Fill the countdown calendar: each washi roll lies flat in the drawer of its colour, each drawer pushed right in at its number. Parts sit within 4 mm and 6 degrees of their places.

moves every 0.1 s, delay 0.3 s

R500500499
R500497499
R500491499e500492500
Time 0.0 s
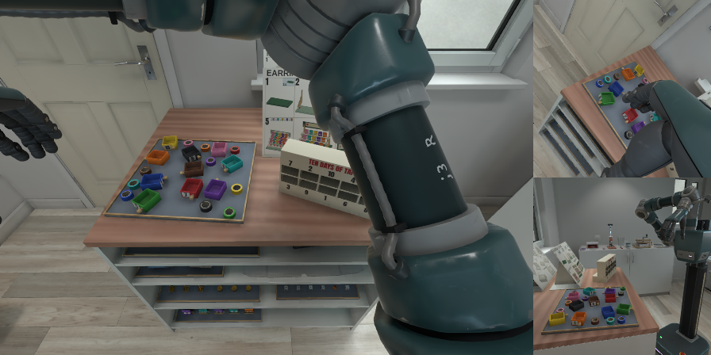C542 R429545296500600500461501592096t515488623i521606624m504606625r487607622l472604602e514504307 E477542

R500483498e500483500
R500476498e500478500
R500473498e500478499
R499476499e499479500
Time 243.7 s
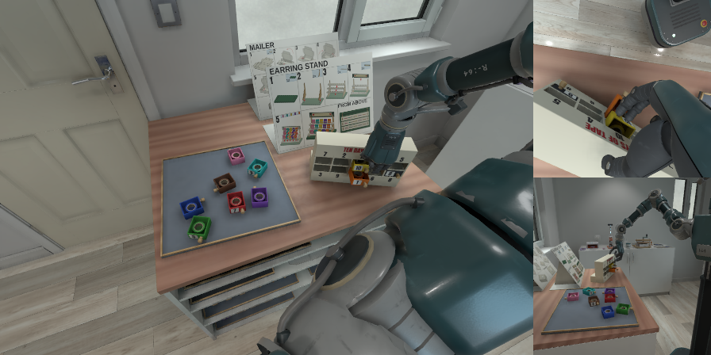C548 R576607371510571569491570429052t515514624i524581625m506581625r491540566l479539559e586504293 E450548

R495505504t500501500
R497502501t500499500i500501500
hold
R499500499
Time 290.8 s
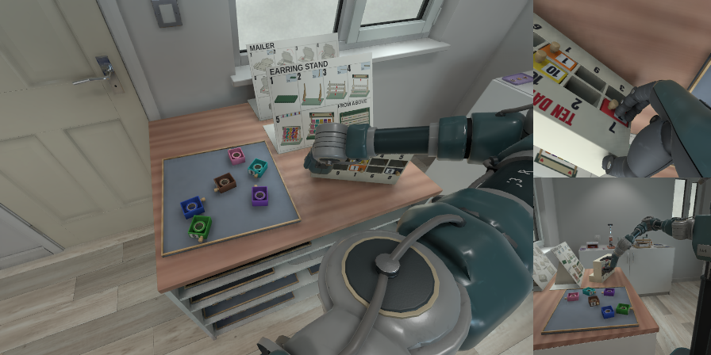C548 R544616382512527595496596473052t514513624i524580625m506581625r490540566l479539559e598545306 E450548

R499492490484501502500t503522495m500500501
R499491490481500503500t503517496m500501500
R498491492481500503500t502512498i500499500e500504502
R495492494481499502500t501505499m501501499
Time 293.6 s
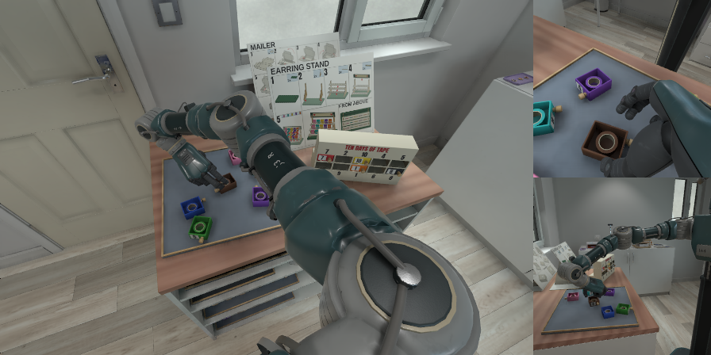C548 R464632369542587526553499415059t515510624i524584625m506584625r490540566l479539559e491563337 E450548

R501500497
hold
R501499498
hold
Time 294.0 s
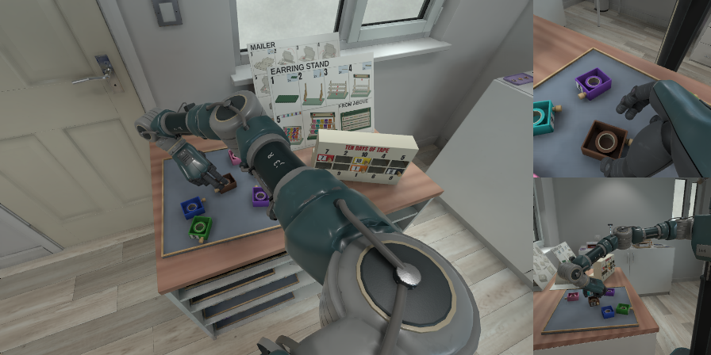C548 R464632369542587526553500415059t515510624i524584625m506584625r490540566l479539559e492563337 E450548

hold
R500502498
R500505498
R501510498
R501514499
R501517499
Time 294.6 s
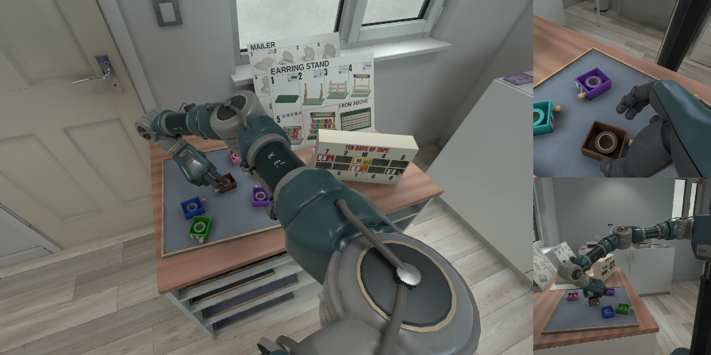C548 R464632369542587526553500415059t515510624i524584625m506584625r490540566l479539559e492563337 E450548

R501516498t500504500i500497500m500497500
R500512498t500509500i500492500m500492500
R500507498t500502500i500499500m500499500
R501502499t500507500i500497500m500497500r500500499
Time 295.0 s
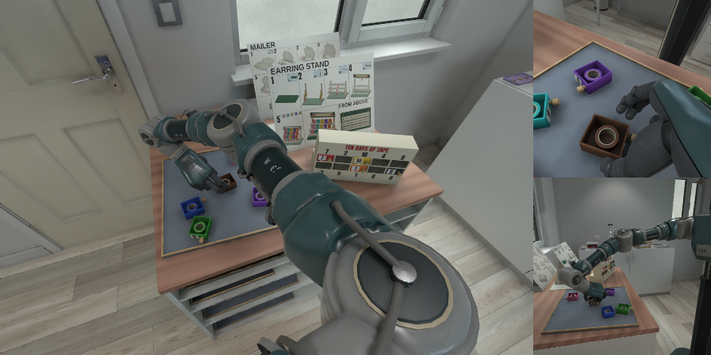C548 R464638369542587526553499415059t515510624i524584625m506584625r490540566l479539559e490567335 E450548

R501500498t500501500i500497500m500497500r500500501
Rt500504500i500495500m500495500
Rt500502500i500499500m500499500
Rt500511498i499497499m500497499r500500498l500500499
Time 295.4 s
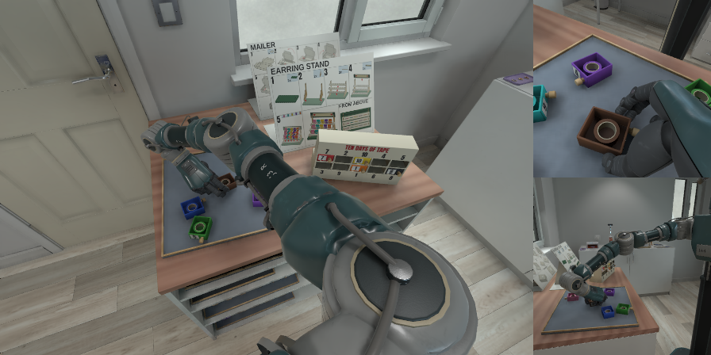C548 R464642369542587526553499415050t515515624i524580625m506580625r490540566l479539559e488569334 E450548

Rt501520496i499493499m500493498r500500497l500500497
Rt501522495i499490498m500490497r500500497l501500497
R501499498500500499500t501521495i499488498m499488497r500500497
Rr500500497l501501498
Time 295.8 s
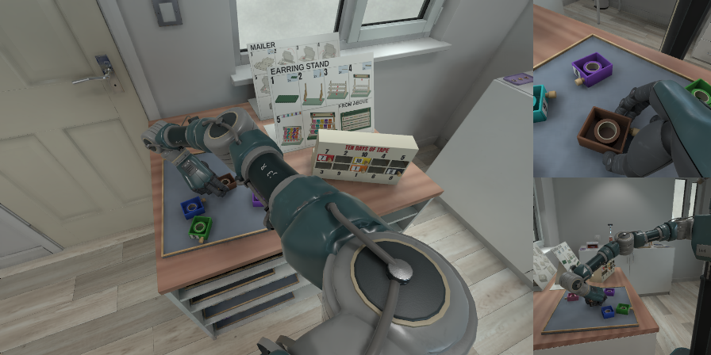C548 R464642369542587526553500415045t515518624i524578625m506578625r490540565l478539559e488569334 E450548

Rr500500497l501501498
Rr500500497l500500498
Rr500500497l500500498
hold
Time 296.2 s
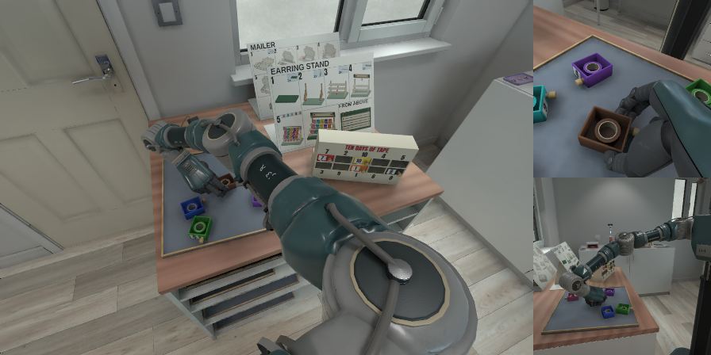C548 R464642369543587526553499415043t515519624i523577625m506577625r490540561l479540555e488570334 E450548

R502498499r500501498l500501498
hold
R501499498
Rm500489497r500501499l500501499
hold
R501497498
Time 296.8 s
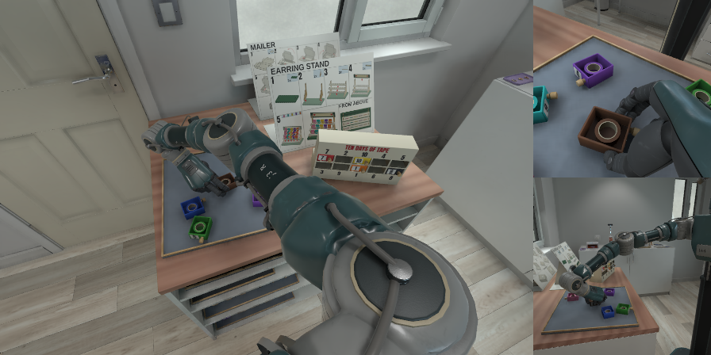C548 R465642369543587526553499415043t515519624i523577625m506577625r490541558l479541552e488569334 E450548

R501494498r499501499
R501489498
R501483498
R501478498
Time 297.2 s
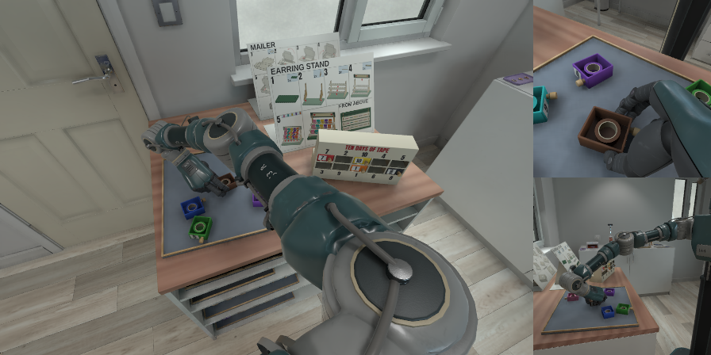C548 R465641369543587526553499415043t515519624i523577625m506577625r490542557l478542551e488569334 E450548

R502477498
R510480498500498500500
R525487496500494500500e530479514
R541493494500492500500e543477517
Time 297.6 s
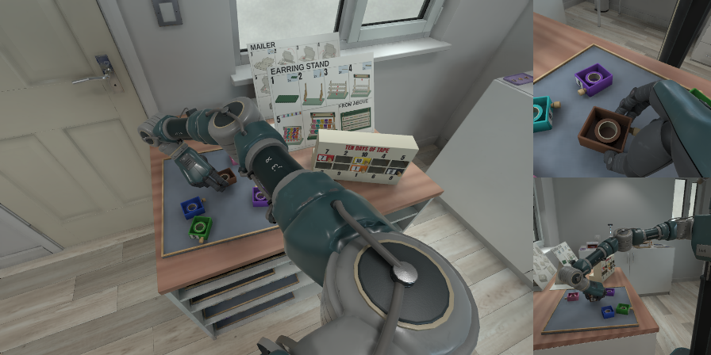C548 R465634369543587526553499415043t515519624i523577625m506577625r490542556l478542551e491565336 E450548

R551497492500490500500e553480515
R555499492500489500500
R554500491500489500500
R552501492500489499500
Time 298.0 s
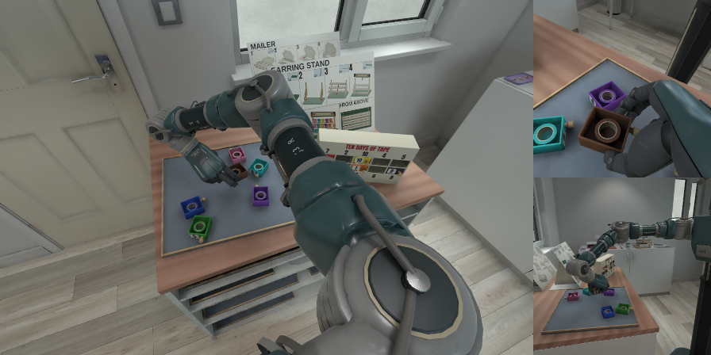C548 R477629368540587530560499420043t515519624i523577625m506577625r490542556l478542551e503555341 E450548

R549500493499490500500
R545500493499491500500
R542500493500492499500
R538499494500492499500
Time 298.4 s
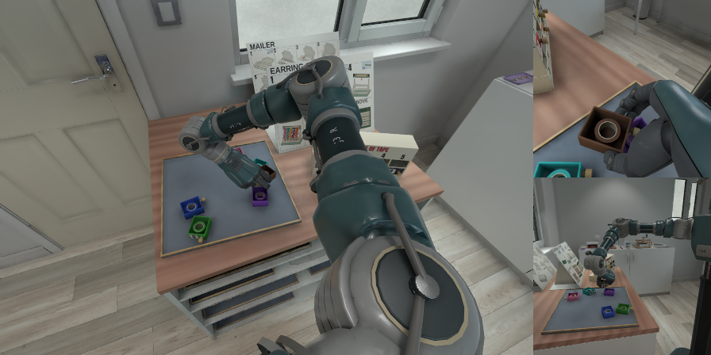C548 R499630366535586536573500432043t515519624i523577625m506577625r490542556l478542551e527551345 E450548

R535499495500493500500
R531499495500494500500
R529500495500494499500
R526500496500494499500
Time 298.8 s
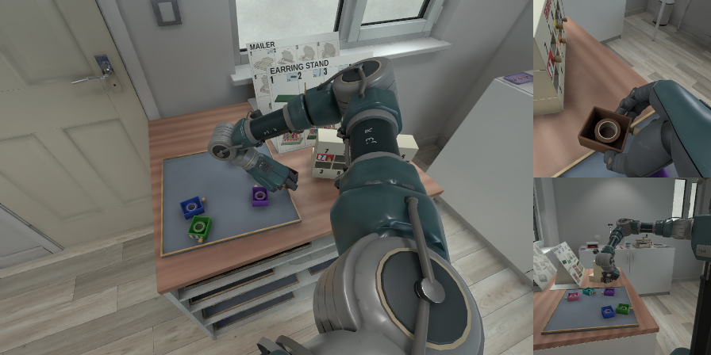C548 R515630364530587540581499441043t515519624i523577625m506577625r490542556l478542551e545550343 E450548

R525500496500495500500
R525500496500495500500
R526500495501495500500
R526499495501495499500
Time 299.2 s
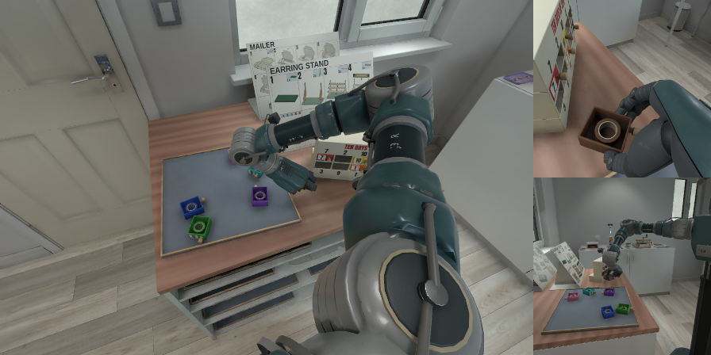C548 R527630363526587542586499448043t515519624i523577625m506577625r490542556l478542551e558552339 E450548

R526499496500495499500
R526499496500495500500
R526499496500495500500
R526499496500495500500e526503480
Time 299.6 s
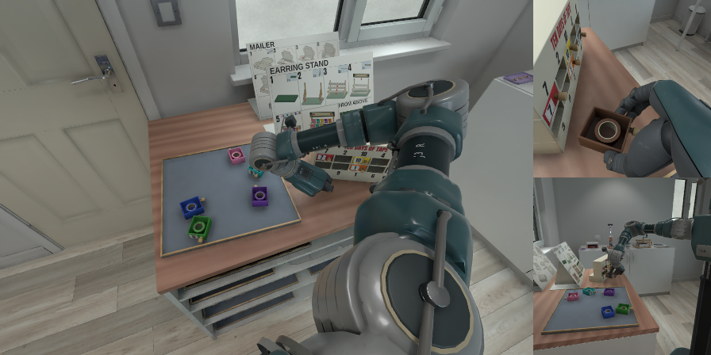C548 R538630362523587544589499455043t515519624i523577625m506577625r490542556l478542551e570554333 E450548

R526500496500495500500e524500480
R526500496501494500500e523498478
R527499496501494499500
R527499496501494500500
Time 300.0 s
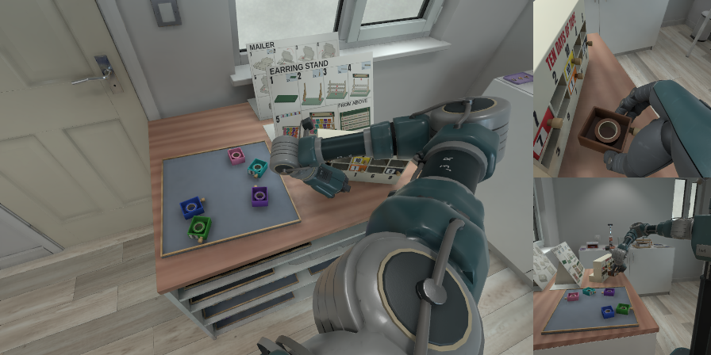C548 R548630361520587545592499462043t515519624i523577625m506577625r490542556l478542551e582557324 E450548

R528500496500494500500e522493474
R530500495500494500500e522491472
R532500495500494499500
R534499495500493500500
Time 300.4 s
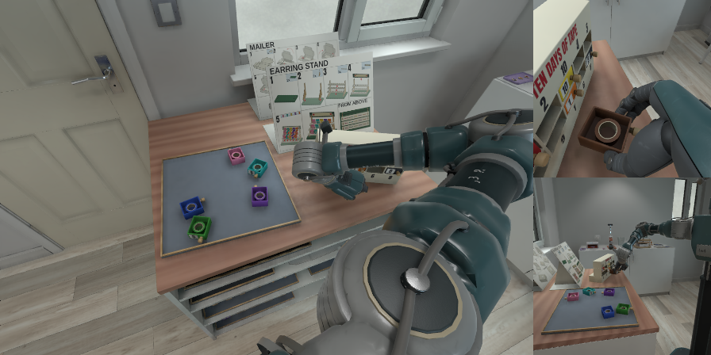C548 R560630360516587547595499470043t515519624i523577625m506577625r490542556l478542551e591556314 E450548

R535499495500493500500
R533500496501493500500
R530500499501494500500e512493471
R523500504500495500500
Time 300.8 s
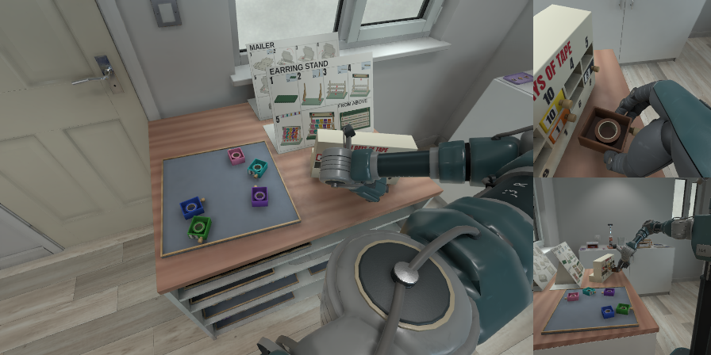C548 R573630358511587548598499479043t515519624i523577625m506577625r490542556l478542551e600552301 E450548

R513499509
R505499511500499499500
R501500509
R500500506
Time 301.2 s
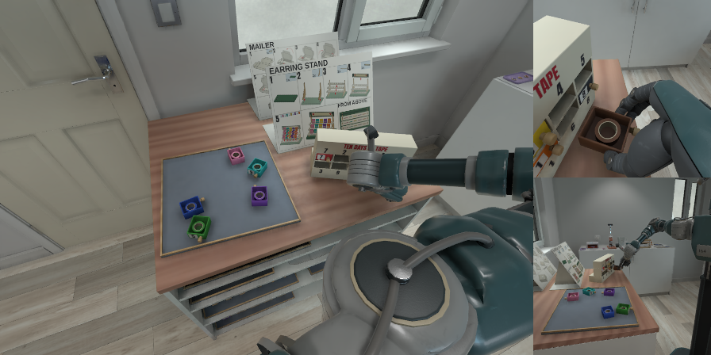C548 R584630360507587549599499487043t515519624i523577625m506577625r490542556l478542551e605548290 E450548

hold
hold
hold
hold
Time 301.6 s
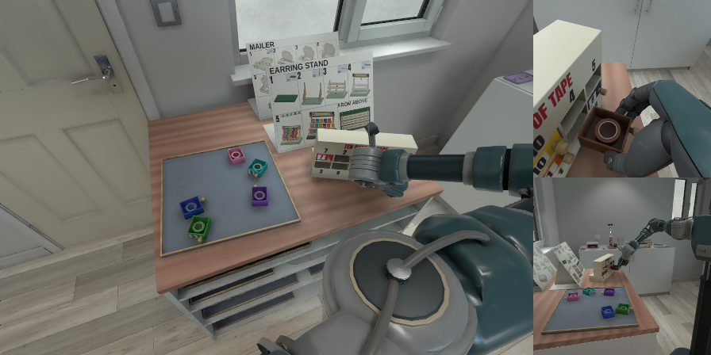C548 R586630363507587549599499488043t515519624i523577625m506577625r490542556l478542551e605547291 E450548

hold
R497500500
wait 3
R500500502
R500501503501499500500
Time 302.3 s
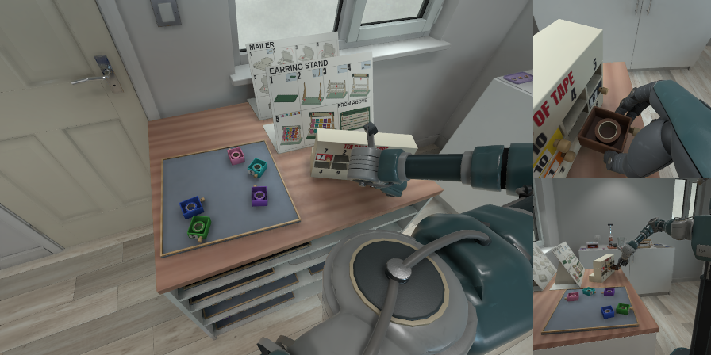C548 R585630363507587549599499488043t515519624i523577625m506577625r490542556l478542551e604548292 E450548

R500501504
R500500504
R500499504
R499499504
